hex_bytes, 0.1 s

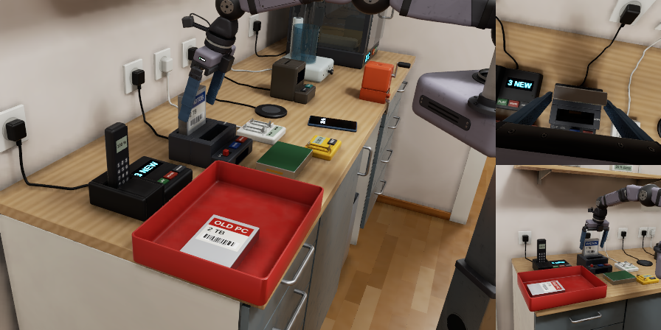R -97 462 1192, -27 96 12, 40 0 92, 128. Camera 589, 3 46 89, 100 -6 0

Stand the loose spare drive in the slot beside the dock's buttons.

8017FC7E880080080000B
